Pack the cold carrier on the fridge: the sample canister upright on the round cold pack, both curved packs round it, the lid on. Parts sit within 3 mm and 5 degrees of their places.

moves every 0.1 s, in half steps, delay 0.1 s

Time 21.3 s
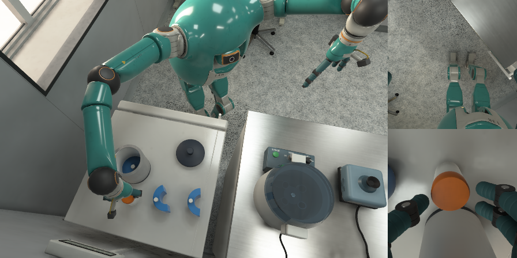C563 R430695281491600500400491499048t500467646i512532647m488532646e426627355 L605646373500600499414500448126t500575645i512426647m488426647e637620432

R502520501t500505500i500494500m500495500
Rt500505500i500494500m500495500
R498504499t500500499i500499500m500495500
Rt500504499i500497499m500498500
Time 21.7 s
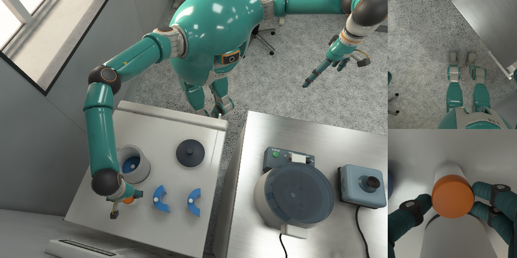C563 R430698281491600500400491498039t500471646i512528647m488527647e427627355 L605646373500600499414500448126t500575645i512426647m488426647e637620432

Rt500512497i500491497m500493498
Rt500520495i500486496m500489497
Rt500521493i500484495m500486495
Rt500521493i500483495m500486496
hold
Rm500486496
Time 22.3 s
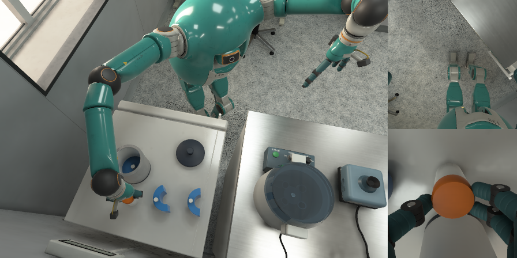C563 R430698281491600500400491498036t500473645i512527647m488525646e427627354 L605646373500600499414500448126t500575645i512426647m488426647e637620432

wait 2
R500492500t500514496i500487497m500490498
R500480500
R499456502
R501432504i500487497m500490497
R501410509t500515496m500489497
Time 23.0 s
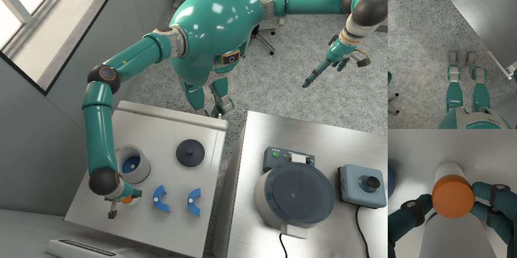C563 R430694281491600500400491498037t500472645i512527647m488526647e426626355 L605646373500600499414500448126t500575645i512426647m488426647e637620432

R500398513t500517495i500485496m500487496
R498394525t500519494i500483495m500486496
R498398537t500520493
R497410558m500486496
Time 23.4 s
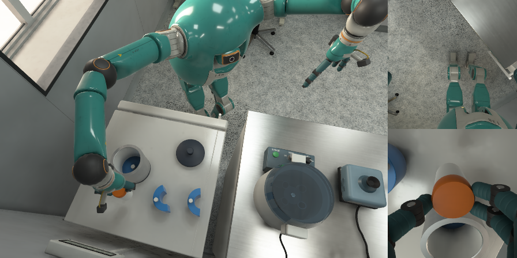C563 R430673284491600500400491499036t500472645i512527647m488525646e424622358 L605646373500600499414500448126t500575645i512426647m488426647e637620432

R496432579
R494472591
R496508592e430566541
R496526573e447554537
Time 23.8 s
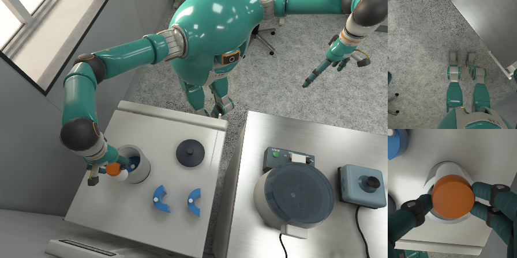C563 R429659300492600499400492499036t500473645i512527647m488525646e411627366 L605646373500600499414500448126t500575645i512426647m488426647e637620432

R496530549502500501500e465538528
R500520523e485514514
hold
R502500501
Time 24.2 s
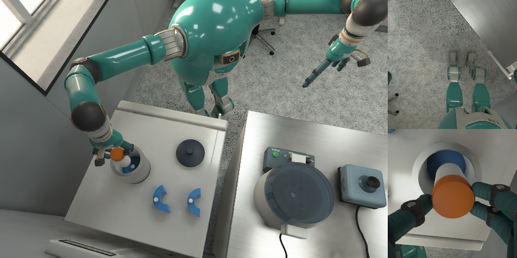C563 R429664311491600499400491499036t500473645i512527647m488525646e403636372 L605646373500600499414500448126t500575645i512426647m488426647e637620432

hold
R501502503
R502516507
R502532511
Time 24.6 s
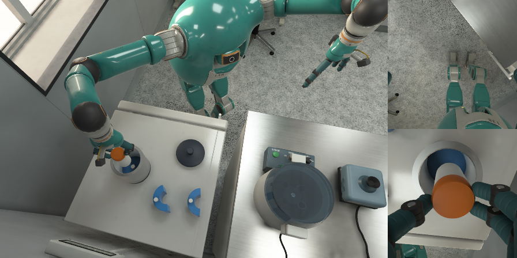C563 R429664311491600500400491499036t500473645i512527647m488525646e403635372 L605646373500600499414500448126t500575645i512426647m488426647e637620432

R500548511
R502556507
R501564503
R500564500
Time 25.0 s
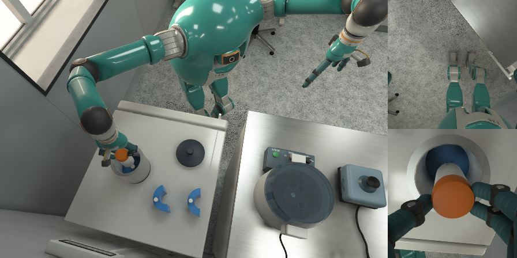C563 R429672313491600500400491499036t500473645i512527647m488525646e400640375 L605646373500600499414500448126t500575645i512426647m488426647e637620432

R500554500
R500540500
R500530500
R500524500
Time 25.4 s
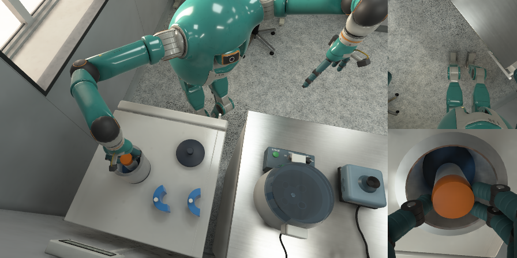C563 R429685313491600500400491498036t500473645i512527647m488525646e399642377 L605646373500600499414500448126t500575645i512426647m488426647e637620432

R500518500498500499500
R500514500
R502514501
R502512501
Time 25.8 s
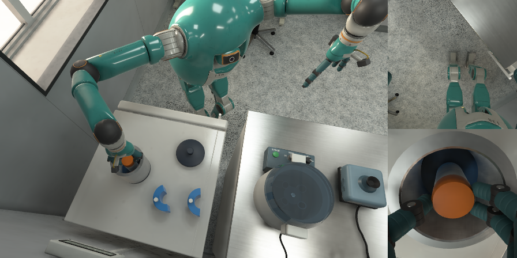C563 R429689313491600499400491499036t500473645i512527647m488525646e398644378 L605646373500600499414500448126t500575645i512426647m488426647e637620432

R500506500
R500502500501500498500
hold
hold
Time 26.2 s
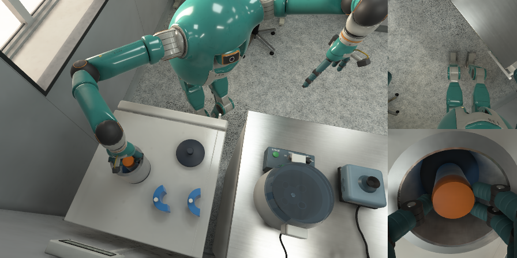C563 R429691313492600499400492499036t500473645i512527647m488525646e398644378 L605646373500600499414500448126t500575645i512426647m488426647e637620432

Rt500510497i500491498m500492498
R500500500t500499500i500499500m500499500
Rt500498500i500501500m500501500
Rt500497500i500503500m500503500
Ri500503500m500503500
R502498501
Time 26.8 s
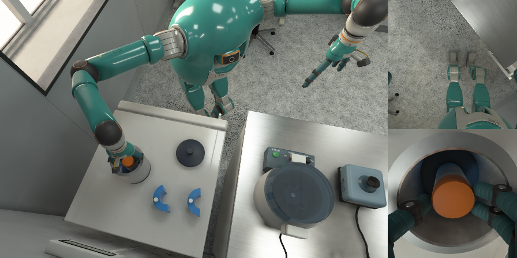C563 R429691313492600499400492499040t500471645i512530647m488527647e398644378 L605646373500600499414500448126t500575645i512426647m488426647e637620432

R500480500t500497500m500502500
R503462497m500502500
R521452476500494500500m500502500
R541454451500488500500
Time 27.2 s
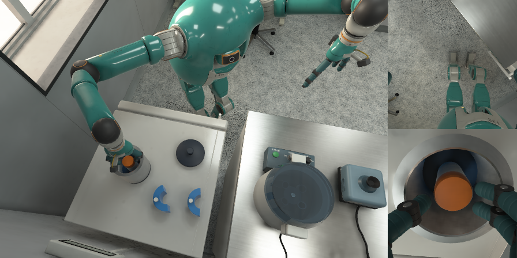C563 R430686312492600500400492498044t500469645i512531647m488529646e398643377 L605646373500600499414500448126t500575645i512426647m488426647e637620432

R559472429500486500500
R568496420501486498500
R569512416501484498500
R567522417499484497500e603440441
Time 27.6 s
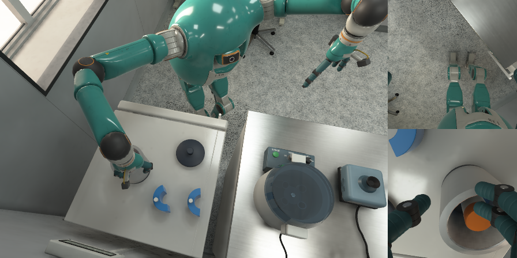C563 R442681297493600500401493488045t500468645i512531647m488531646e411629366 L605646373500600499414500448126t500575645i512426647m488426647e637620432

R564534421499484497500e607466442
R559544429499486497500e599492446
R541546449499490497500
R523542470499492497500
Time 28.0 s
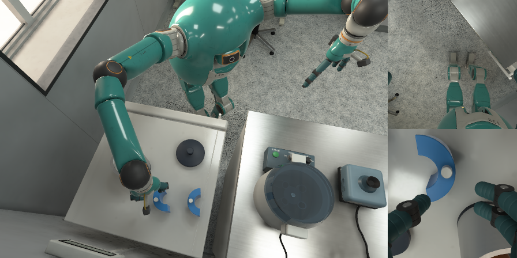C563 R455689281494600499403494477045t500468645i512531647m488531646e433620353 L605646373500600499414500448126t500575645i512426647m488426647e637620432

R508526488
hold
hold
hold
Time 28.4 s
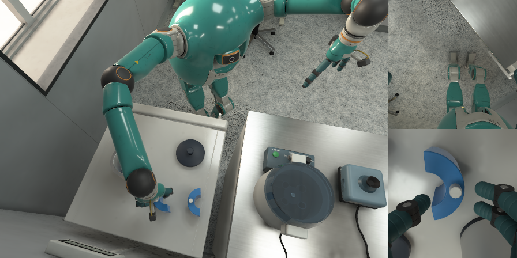C563 R457693279495600499403495475045t500468645i512531647m488531646e439622350 L605646373500600499414500448126t500575645i512426647m488426647e637620432

R496512499t500503500i500495500m500496500
R494522498500498500500t500511500i500488500m500488500
R496524499i500488500
R500518500t500511500i500488500m500488500
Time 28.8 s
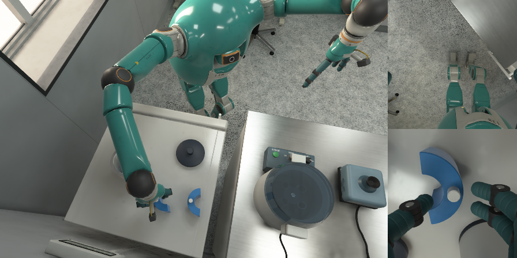C563 R456695278495600499404495474039t500471645i512527647m488527647e439623350 L605646373500600499414500448126t500575645i512426647m488426647e637620432

R502512501t500502499i500497499m500498499
Rt500508498i500493498m500494498
R500500500t500501500i500499500m500499500
Rt500507499i500494499m500494499
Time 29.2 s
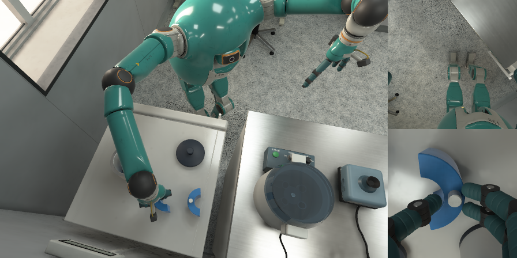C563 R456698278495600499404495474017t500482644i512517646m488517645e439624350 L605646373500600499414500448126t500575645i512426647m488426647e637620432

Rt500511496i500490497m500491497
Rt500502501i500496500m500497501
R500502500t500500502i500498501m500499501
Rt500498501i500501501m500502501
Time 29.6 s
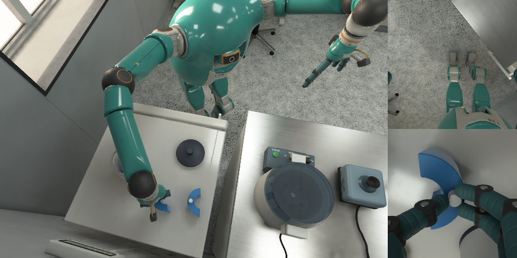C563 R456698278495600498404495474007t500487644i512511645m488512645e439624350 L605646373500600499414500448126t500575645i512426647m488426647e637620432

Rt500507497i500495498m500495498
Rt500513494i500491496m500491496
Rt500506497i500495498m500496498
Rt500506497i500495498m500496498
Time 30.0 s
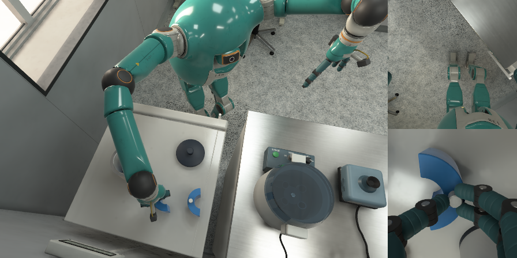C563 R456698278495600499404495474005t500489643i512510645m488511645e439624350 L605646373500600499414500448126t500575645i512426647m488426647e637620432

Rt500507497i500494498m500495498
Rt500509496i500493497m500492497
Ri500492497
Rt500510496
hold
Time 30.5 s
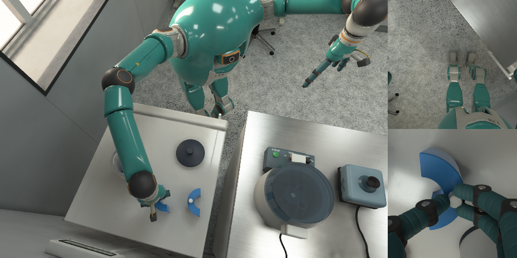C563 R456698278495600499404495474003t500489643i512509645m488510645e439624350 L605646373500600499414500448126t500575645i512426647m488426647e637620432

Rm500492497
Rt500510496i500493497m500491497
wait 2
R500492500500498500500
R500482500500496500500
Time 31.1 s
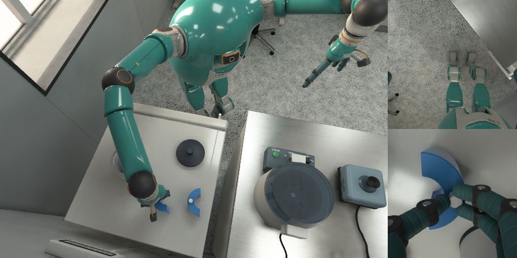C563 R456698278495600499404495473003t500489644i512509645m488510645e439624350 L605646373500600499414500448126t500575645i512426647m488426647e637620432

R497462501500486500500t500511495i500492497m500490496
R496444505500476500500t500509496i500494498m500492497
R491422507500464500500t500510496i500493498m500491497
R485408514499458502500t500512495i500492497m500490496
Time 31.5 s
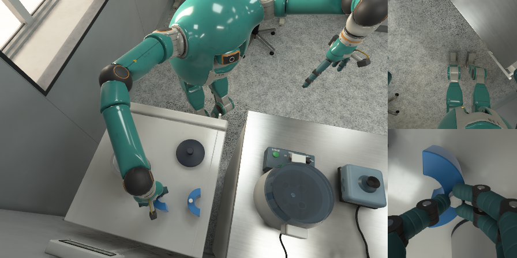C563 R456689279495600498408495461003t500489644i512509645m488510645e438621351 L605646373500600499414500448126t500575645i512426647m488426647e637620432

R476404521500454500500t500514493i500490496m500488495
R466410531500452500500t500515493
R454420541500452500500i500489495m500487494
R445430549500452500500
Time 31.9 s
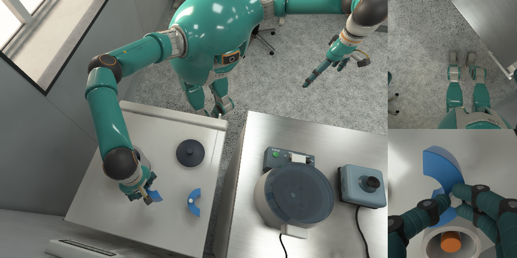C563 R450669284496600496427495432002t500490644i512508645m488510645e430617356 L605646373500600499414500448126t500575645i512426647m488426647e637620432

R433448557499452502500m500486494
R428468562499454502500
R428490562502456501500
R433506557502458501500e440568532
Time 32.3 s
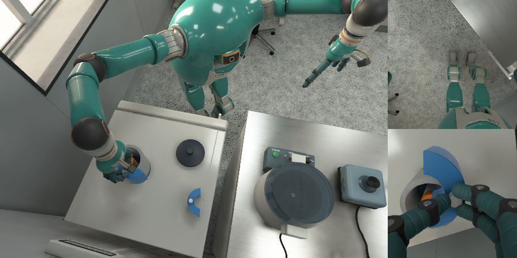C563 R436660296498600494454494411002t500490644i512508645m488510645e414624365 L605646373500600499414500448126t500575645i512426647m488426647e637620432

R451518544501466503500
R469524527501478503500
R487516512502488501500
hold
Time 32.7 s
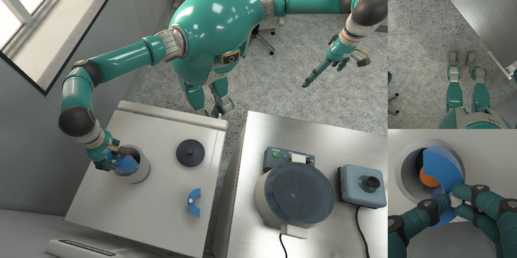C563 R427664305499600495475495403002t500490644i512508645m488510645e404637371 L605646373500600499414500448126t500575645i512426647m488426647e637620432

hold
R500500500
R500504500503494499500
R498508499505488498500
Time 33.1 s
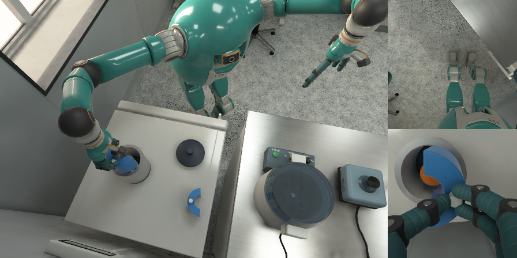C563 R427664305499600495476495403002t500490644i512508645m488510645e404637371 L605646373500600499414500448126t500575645i512426647m488426647e637620432

R498510499503490499500
R500510500503492499500
R500510500
R500510500
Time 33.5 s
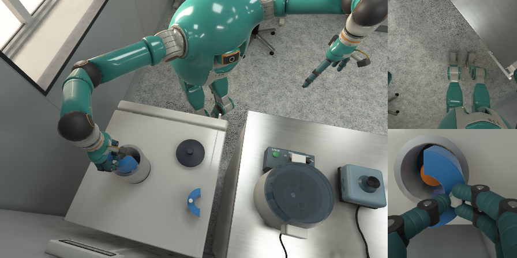C563 R427666305500600498483498401002t500490644i512508645m488510645e404637371 L605646373500600499414500448126t500575645i512426647m488426647e637620432

R499510497t500515492i500490496
R499510497
R501510498
R500510500
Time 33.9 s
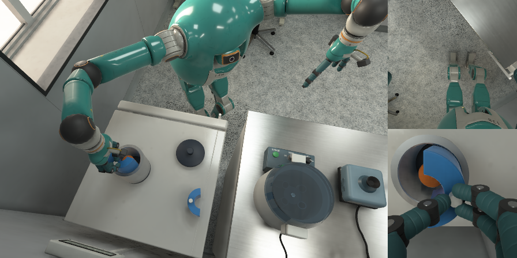C563 R426668304500600498483498401002t500490644i512508645m488510645e403638371 L605646373500600499414500448126t500575645i512426647m488426647e637620432

R500510500
R500510500
R502510501
R501510503
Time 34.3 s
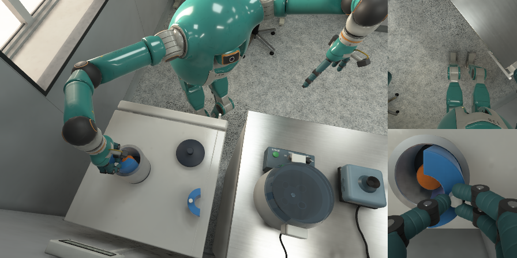C563 R426671304500600498483498401002t500490644i512508645m488510645e403639371 L605646373500600499414500448126t500575645i512426647m488426647e637620432

R499510502
R500510500
R500510500
R500510500
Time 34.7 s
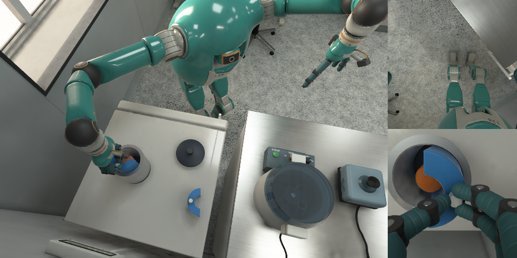C563 R426673305500600498483498401002t500490644i512508645m488510645e402640372 L605646373500600499414500448126t500575645i512426647m488426647e637620432

hold
hold
hold
R502510501
R502522501498498499500
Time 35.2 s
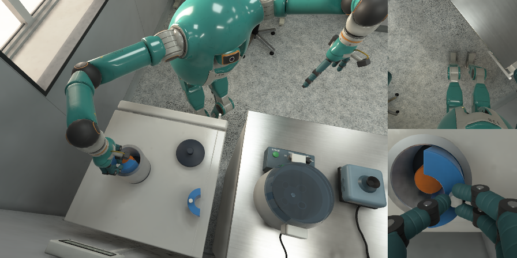C563 R426675305500600498483498401002t500490644i512508645m488510645e402641372 L605646373500600499414500448126t500575645i512426647m488426647e637620432

R500528500
R500528500
R500528500
R500524500
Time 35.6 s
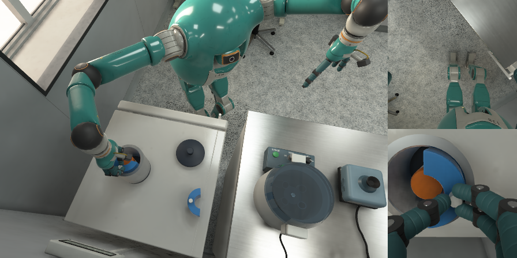C563 R427680305501600497484497401002t500490644i512508645m488510645e401643373 L605646373500600499414500448126t500575645i512426647m488426647e637620432

R500518500
R500512500
R500506500
hold
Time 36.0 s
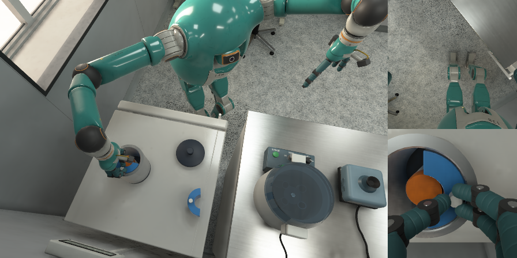C563 R427685305501600497484497401002t500490644i512508645m488510645e400644374 L605646373500600499414500448126t500575645i512426647m488426647e637620432

hold
hold
Rt500491499i500499500m500499500
Rt500493498i500499500m500499500
Ri500501500m500501500
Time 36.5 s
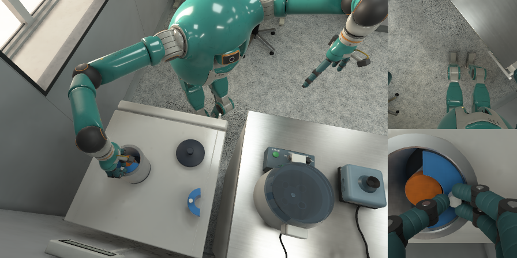C563 R427685305501600497484497401004t500487644i512507645m488509645e400644374 L605646373500600499414500448126t500575645i512426647m488426647e637620432

Rt500492498i500501500m500501500
Rt500495502
Rt500497503
hold
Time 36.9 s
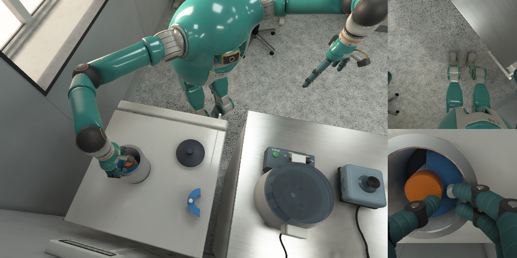C563 R427685305501600497484497401012t500479642i512508645m488510645e400644374 L605646373500600499414500448126t500575645i512426647m488426647e637620432

Rt500501502
hold
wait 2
R504486499500504500500t500499500i500512501m500510501
R515472495500512500500
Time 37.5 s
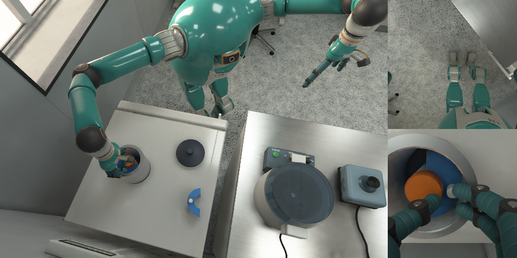C563 R427685305501600497484497401012t500479645i512508645m488510645e400644374 L605646373500600499414500448126t500575645i512426647m488426647e637620432

R542474483500530500500
R570488469500546500500
R588500461499556502500
R592506460500560500500
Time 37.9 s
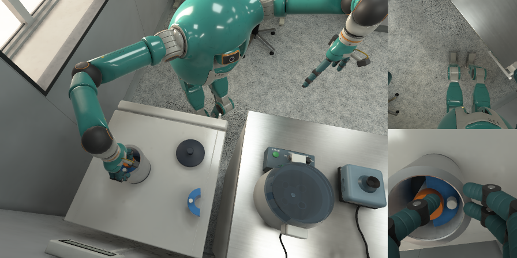C563 R435681301500600497464497407024t500479645i512519646m488520646e405637369 L605646373500600499414500448126t500575645i512426647m488426647e637620432

R592512460500562500500e582422459
R592516460500562500500e594436456
R593518458500562500500e601454455
R593518458500564500500e606466457
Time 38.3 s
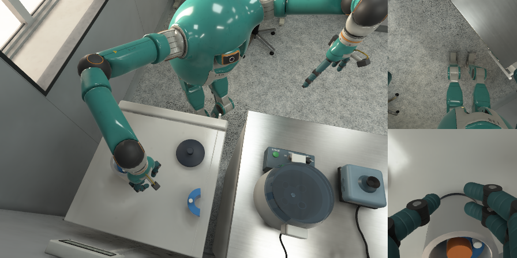C563 R452683293497600497431496427024t500479645i512520646m488520646e423620360 L605646373500600499414500448126t500575645i512426647m488426647e637620432

R592522460500562500500
R588524461498558499500
R573522468498548499500
R555516477500538500500 L500500500
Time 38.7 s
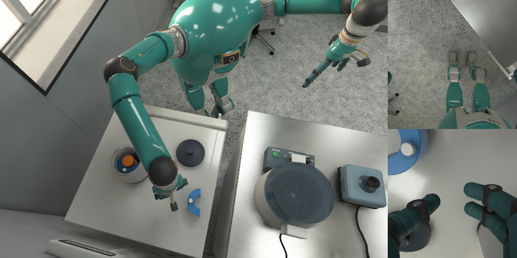C563 R474687283495600499405495471024t500479645i512520646m488520646e446616351 L605646373500600499414500448126t500575645i512426647m488426647e637620432

R543514479500530500500e548524483
R538514482500526500500e530538481
R528512486500520500500e510542482
R522510491500514500500e501542485 Le502500501
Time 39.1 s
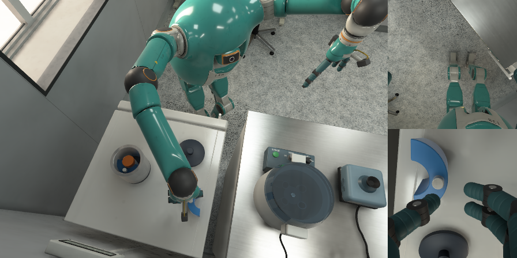C563 R484691278495600500400495495024t500479645i512520646m488520646e457621346 L605646373500600499414500448126t500575645i512426647m488426647e637620432

R517512493499512502500e496548486 Le502502501
R509506493497512501500e495538490
Re492520497
Le499502496
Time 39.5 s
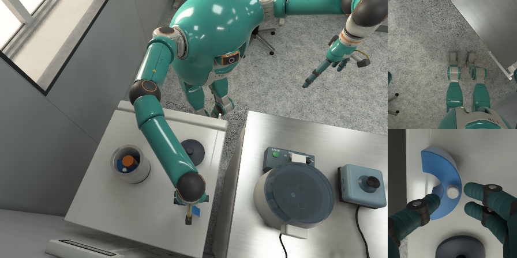C563 R488693277494600501400494504024t500479645i512520646m488520646e458631343 L605646373500600499414500448126t500575645i512426647m488426647e637620432

hold
hold
hold
R502512501501500498500t500501500
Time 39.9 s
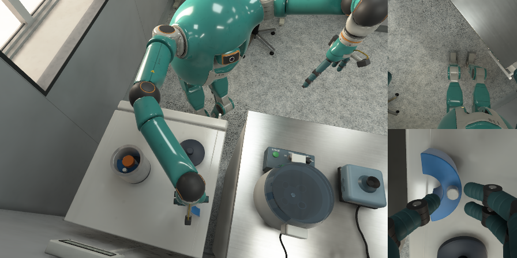C563 R488693276494600500400494506024t500479645i512520646m488520646e457631343 L605646373500600499414500448126t500575645i512426647m488426647e637621432

R503522503t500506498i500496499m500496499
R501524503t500503500i500497500m500497500
R500520500t500504499i500497499m500497499
Rt500510497i500492498m500492498
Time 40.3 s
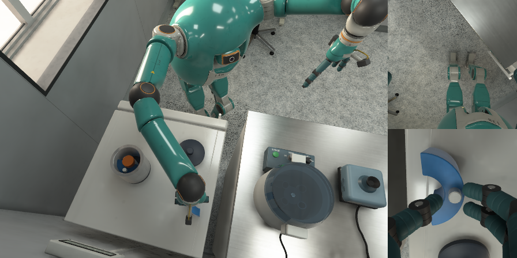C563 R488697277495600500400495506019t500482644i512518646m488518646e457632343 L605646373500600499414500448126t500575645i512426647m488426647e637620432

Rt500501500i500499500m500499500
Rt500506498i500495499m500495499
Rt500510496i500491497m500491497
Rt500507497i500494498m500494498
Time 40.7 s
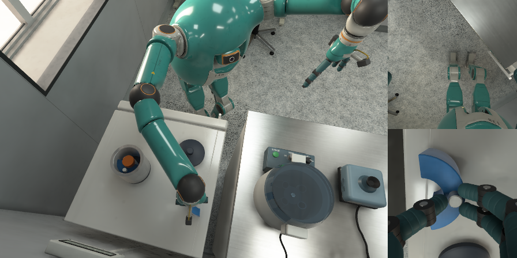C563 R488698276495600500400495506010t500487644i512514645m488514645e457633343 L605646373500600499414500448126t500575645i512426647m488426647e637620432

R502502501t500510496i500492497m500491497
R501502503t500511495i500493498m500489496
Rt500512495i500492498m500488496
Rt500512495
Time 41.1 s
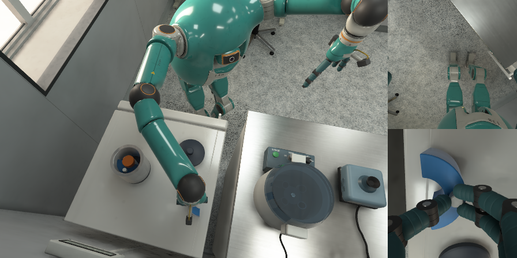C563 R488698277495600500400495506002t500491642i512508644m488512645e457633343 L605646373500600499414500448126t500575645i512426647m488426647e637620432

Rm500487495
Rt500513495
Rt500513494i500493497m500486494
hold
R498504499
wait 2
R498496499502502501500
R497486501502506501500
